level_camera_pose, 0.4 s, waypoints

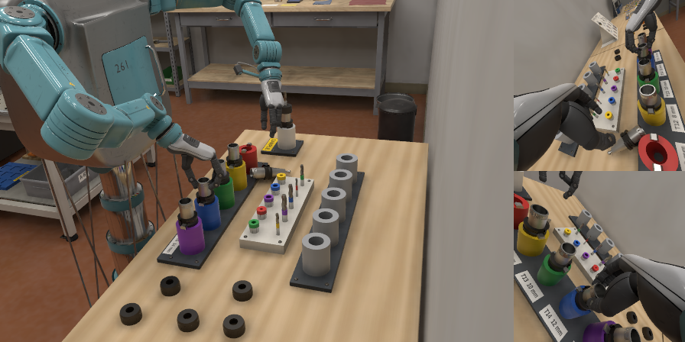R -166 570 1019, 0 100 0, 100 0 -6, 22, tips 15 28 124, 23 65 125, 6 66 125. L -2 540 1260, -16 99 -6, -35 0 94, 29, tips 15 -16 124, 15 -77 126, 6 -43 74. Base. Camera 702, -3 47 88, 100 6 0
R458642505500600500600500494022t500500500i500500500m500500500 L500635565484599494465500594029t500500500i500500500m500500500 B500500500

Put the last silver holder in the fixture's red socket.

R458642505500600500600500494007t503528489i498485495m500485493 L493655563466594497491500600028t500499500i500501500m500500501
